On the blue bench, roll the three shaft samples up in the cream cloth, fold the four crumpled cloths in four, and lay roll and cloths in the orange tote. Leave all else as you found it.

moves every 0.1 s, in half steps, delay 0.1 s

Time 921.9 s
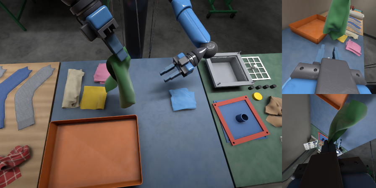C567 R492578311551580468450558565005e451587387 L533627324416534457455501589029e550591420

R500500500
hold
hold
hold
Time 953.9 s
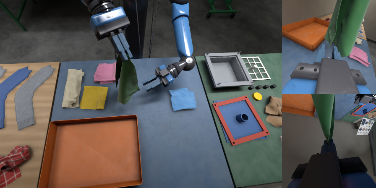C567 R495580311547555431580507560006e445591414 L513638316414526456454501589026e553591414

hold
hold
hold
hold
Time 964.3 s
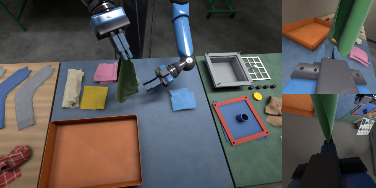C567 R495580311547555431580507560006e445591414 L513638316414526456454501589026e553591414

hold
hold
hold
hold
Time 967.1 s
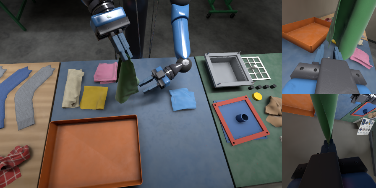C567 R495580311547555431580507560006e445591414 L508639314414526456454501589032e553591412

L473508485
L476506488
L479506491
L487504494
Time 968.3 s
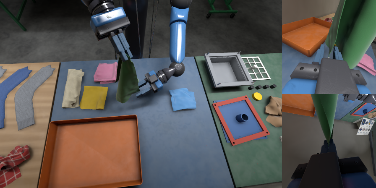C567 R495580311547555431580507560006e445591414 L501642310414526456454501589032e553591407

hold
hold
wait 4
L500500500500500500490
hold
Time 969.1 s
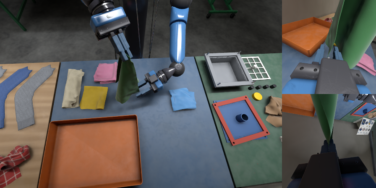C567 R495580311547555431580507560006e445591414 L501642310414526456454501589032e553591407

hold
hold
L500498500500500500488
hold
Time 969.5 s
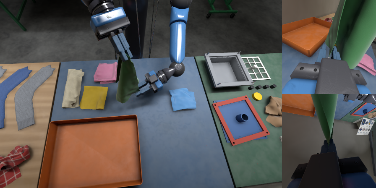C567 R495580311547555431580507560006e445591414 L501642310414526456454501589015e553591407

hold
hold
L500500500500500500490
hold
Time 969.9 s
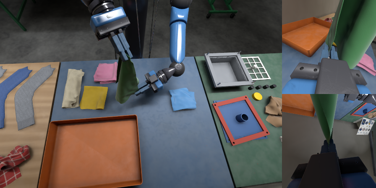C567 R495580311547555431580507560006e445591414 L501642310414526456454501589004e553591407

hold
hold
hold
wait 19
R498500501501496502500 L503494501502498499500
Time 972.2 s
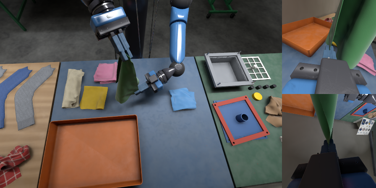C567 R495580311547555431580507560006e445591414 L501642310414526456454501589002e553591407

R496500501500490504500 L507488501503498497500
R494500500499484507500 L511484500504496494500
R491502499497480508500 L513478501504496494500
R489504500497476510500 L516472502506494493500
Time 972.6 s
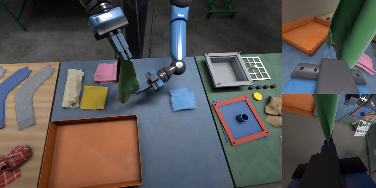C567 R495580311550557434575510565006e446591413 L502640310416529455453500588002e553591410

R487504501498472512500 L519466499507492491500
R486504501497472514500 L517466500509492490500
R486506501496472517500 L517466500509492490500
R487506499495472519500 L516466502511490489500
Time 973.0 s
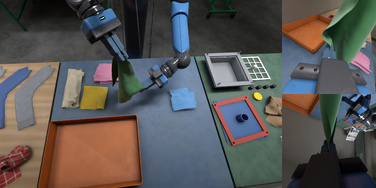C567 R492581311557560444559517579006e446591409 L506633310420537452448499585002e553591415

R487508501493474520500 L513466501512490491500
R487510501492474518500 L513468501512490491500
R486510501492474518500 L513468501511490489500
R485508500493474520500 L513466501511488489500
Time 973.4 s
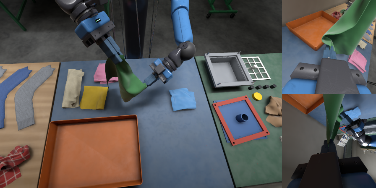C567 R489583311559565452539529587006e447590404 L509626310427547450442496581002e553591419

R485508500493474520500 L513466501512488491500
R485510500495474519500 L513468501512490491500
R487510499493474520500 L513466501512490491500
R487512501490476519500 L513466499514486492500
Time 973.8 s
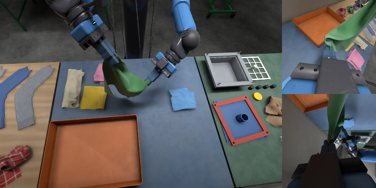C567 R486585311557572460516538591006e447590399 L512618310435557449435494576002e553591420

R487512501488476520500 L512466497517480495500
R490512502488476520500 L509466496519476499500
R492514501488476518500 L507466497520476501500
R492516501486476519500 L507466497522476500500
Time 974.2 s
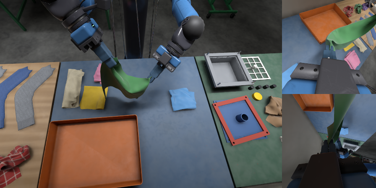C567 R483588311553577465493546589006e447589396 L515611310445565448425488564002e554591418

R492516501486476519500 L509466496522474500500
R491516499486476519500 L510466498522474500500
R491516499486476519500 L508466499522474500500
R490516502486478519500 L508466499522474500500
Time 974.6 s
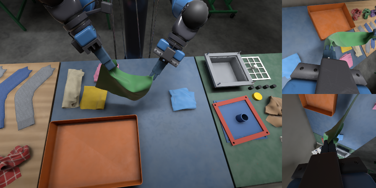C567 R481591311549580466470552580006e447589397 L517603309455574450414479546002e553591412

R490514502486478519500 L508466499520476501500
R492516501486476519500 L506468500519476503500
R496518501487474516510 L504472499518476508500
R496518501487474516507 L504474499515476511500
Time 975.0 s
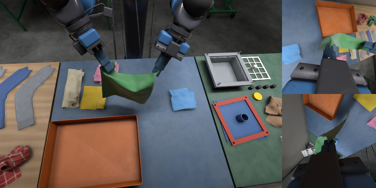C567 R479595311543583465449554567006e447589398 L519596309463580453407472525002e552590404

R497520503488476518514 L504474499513476512500
R497520503488476518500 L504474499513478512500
R497520503487474516517 L502474499513478512500
R497518503487474516500 L502476499513476512500
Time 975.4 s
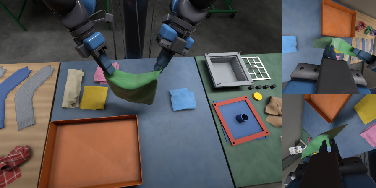C567 R478599312539585465431552550016e447590400 L520590309464582456407462505002e551590398

R497518503487476516516 L502476499512476513500
R494520507485476517500 L502480499510480513500
R491522510483476516500 L502484499509484512500
R491520510482476514500 L500488500509486512500
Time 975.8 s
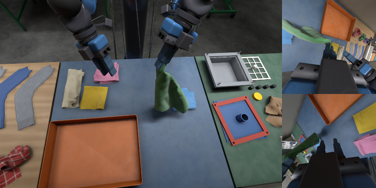C567 R477604312535586464417547530030e447590404 L520586309464583457412454486002e550589394

R489520511481476512500 L501490502509486512500
R489518511481476512500 L501490502509486512500
R489518511482476514500 L500490500507486512500
R489520511482476514500 L500490500507486512500
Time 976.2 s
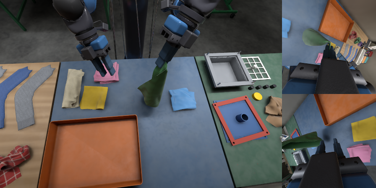C567 R475608315534584458409541507030e446591412 L520583309461582459419448473002e551588392

R491520510483476511500 L500490500509488512500
R493518509482476509500 L500492500509488512500
R493518509480476510500 L500494500506488510500
R496516510479476506500 L498494501506490509500
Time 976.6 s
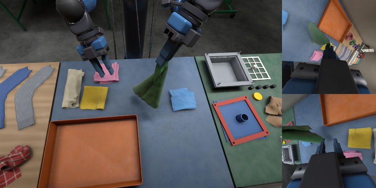C567 R473612317535581453406532485030e445591419 L520581309458581460427443462002e551588390

R499514509477476503500 L499494503505492507500
R499514509477476501500 L501496502505494507500
R500514511478474500500 L501498502505494507500
R500514511478474500500 L500498500505492507500
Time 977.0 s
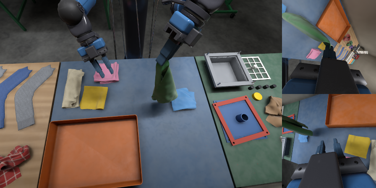C567 R473616319542574447410524463030e445590428 L520580309456580460433441455002e551588390

R499514509479476502500 L500496500503492507500
R500514511477476503500 L501496502503494507500
R503514512477476501500 L501496502505494507500
R504516509480476497500 L501498502505494507500
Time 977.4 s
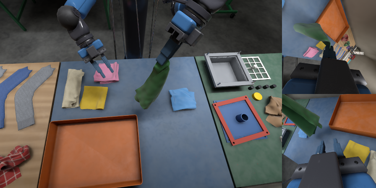C567 R473620321553564444421514441030e447589434 L520580309453579461439439450002e552588390

R505514507483478494500 L500498500504494505500
R503508503487486494500 L500500500501496504500
hold
hold
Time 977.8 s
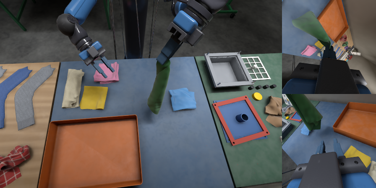C567 R474622322562556445429509430030e448589434 L520579309452578461443438446002e552588390

hold
hold
hold
hold
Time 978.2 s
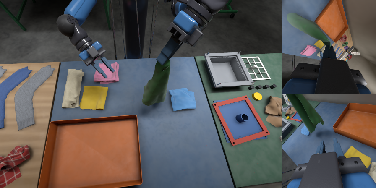C567 R474622323562556445429509430030e448589434 L520580309452578461443438446002e552588391

R503506503491490495500 L500498500501498502500
R509512505483480490500 L500498500503496503500
R509516505480476488500 L500500500504496505500
R509516507482476488500 L500500500502496506500
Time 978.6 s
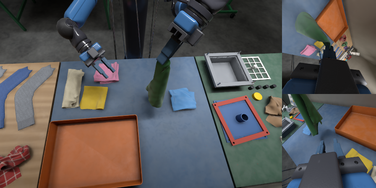C567 R475624323570549447437506423030e449589432 L520579309451578461445438444002e552588390

R507512506482480488500 L500500500501496504500
R506508504486484491500 L500500500501496502500
R504508505489488494500 L500500500501496502500
R503506503492492497500
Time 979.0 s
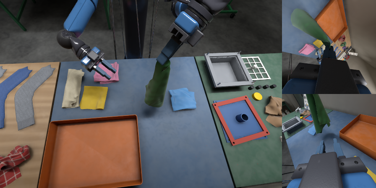C567 R476626324580537452448502415030e449590428 L520580309450577461448437442002e552588391

R503502501497496497500 L500498500501498502500
hold
hold
hold
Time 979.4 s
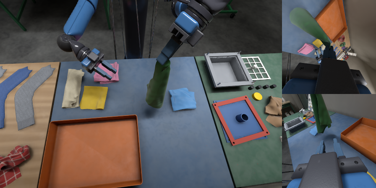C567 R477627324582534454451500413030e449590427 L520579309450577460449437441002e552588391

hold
hold
hold
hold
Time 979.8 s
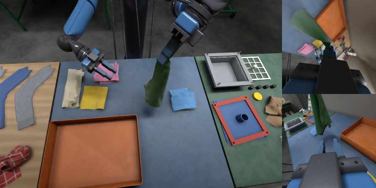C567 R477627324582534454451500413030e449590427 L520579309450577460449437441002e552588391

hold
hold
hold
hold
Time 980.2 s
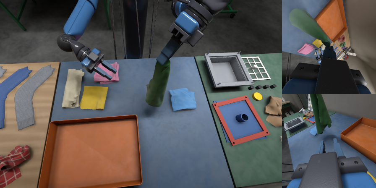C567 R477627324582534454451500413030e449590427 L520579309450577460449437441002e552588391

hold
hold
hold
hold
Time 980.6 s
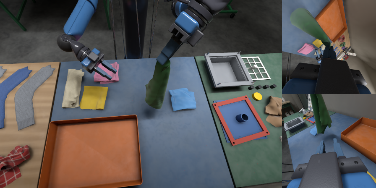C567 R477627324582534454451500413030e449590427 L520579309450577460449437441002e552588391

hold
hold
hold
hold
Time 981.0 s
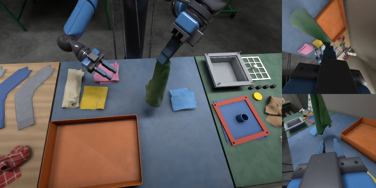C567 R477627324582534454451500413030e449590427 L520579309450577460449437441002e552588391

hold
hold
hold
hold
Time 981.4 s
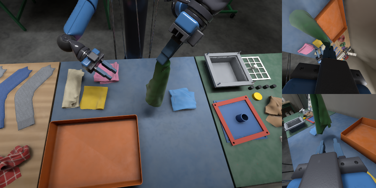C567 R477627324582534454451500413030e449590427 L520579309450577460449437441002e552588391

hold
hold
hold
hold
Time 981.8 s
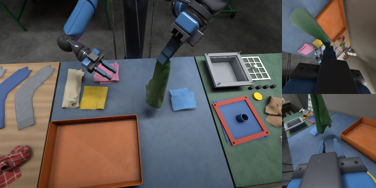C567 R477627324582534454451500413030e449590427 L520579309450577460449437441002e552588391

hold
hold
hold
hold
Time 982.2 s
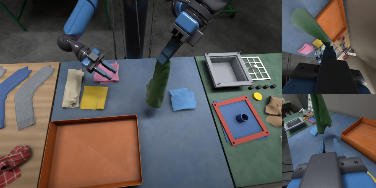C567 R477627324582534454451500413030e449590427 L520579309450577460449437441002e552588391

hold
hold
hold
hold
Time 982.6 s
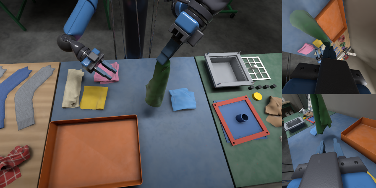C567 R477627324582534454451500413030e449590427 L520579309450577460449437441002e552588391

hold
hold
hold
hold
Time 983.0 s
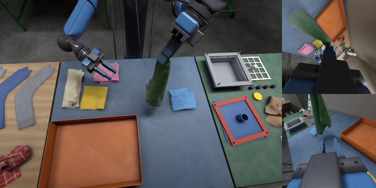C567 R477627324582534454451500413030e449590427 L520579309450577460449437441002e552588391

hold
hold
hold
hold
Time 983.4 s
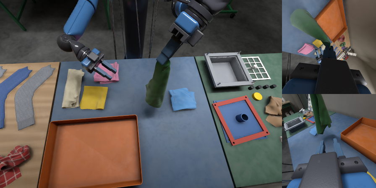C567 R477627324582534454451500413030e449590427 L520579309450577460449437441002e552588391

hold
hold
hold
hold
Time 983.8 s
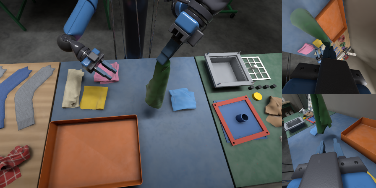C567 R477627324582534454451500413030e449590427 L520579309450577460449437441002e552588391

hold
R504500500 L500500500500496500500
R508500499 L500500500500494500500
R510498498500502500500 L501498502500492500500
R513498495500504500500 L499498503500488500500
R517498495500504500500 L498500501500486500500
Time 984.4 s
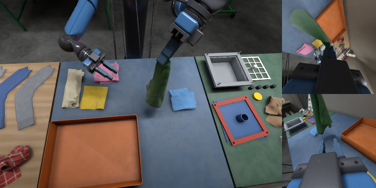C567 R479627324582534453450500413030e448590428 L520579309452577458452437439002e552589393

R519496494500504500500 L500500500500484500500
R521496494500506500500 L500500500500480500500
R523496493500506500500 L500500500500480500500
R524496495500506500500 L500498500500480500500
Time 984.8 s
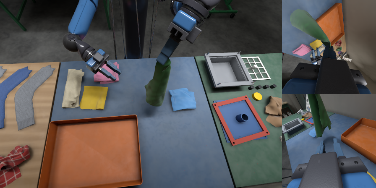C567 R483626323580534450447500415030e447590429 L520580309459577452461437433002e551589395

R523496493500506500500 L500498500500480500500
R523496493500506500500 L501500502500480500500
R523496493500506500500 L501500502500480500500
R523496493500506500500 L500500500498480501500
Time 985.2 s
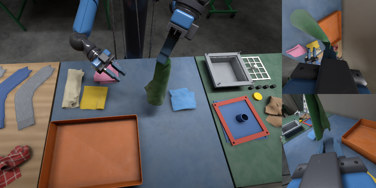C567 R488626321578534447444500417030e446589430 L520579309465577447470437428002e550589397

R523496493500506500500 L500500500498480501500
R524496495500506500500 L500500500500482500500
R524496495500504500500 L500498500500482500500
R523498493500504500500 L500498500500480500500
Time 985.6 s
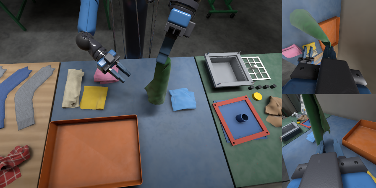C567 R493625320575534444440500420030e444589431 L520580309473577442481437425002e550590399

R523498493500506500500 L500500500500480500500
R523496493500506500500 L500500500500480500500
R519496494500504500500 L500498500500482500500
R517496495499504498500 L498498501500486500500
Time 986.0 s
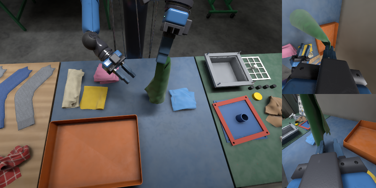C567 R499624318573534441437500422030e443589430 L520580309483577438494437423002e548590400

R514498497500504500500 L500500500500488500500
R512498497 L501500502500490500500
R508498499500502500500 L501500502500492500500
R506498498
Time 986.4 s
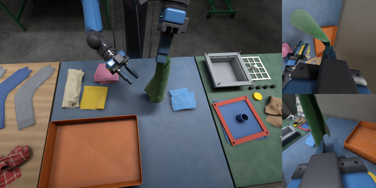C567 R502624317571534439435500424030e442589429 L520579309489577437500437423002e548590400

L500500500
hold
hold
hold
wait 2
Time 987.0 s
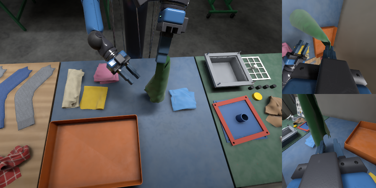C567 R502624317571534439435500424030e442590429 L520580309489577437501437423002e548590400

hold
hold
hold
hold
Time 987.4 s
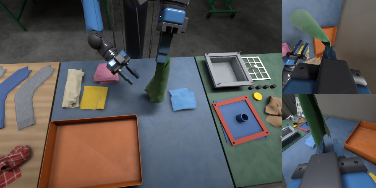C567 R502624317571534439435500424030e442590429 L520580309489577437501437423002e548590400

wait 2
R502502499
R505504496500500500497
R510504492
R515506490
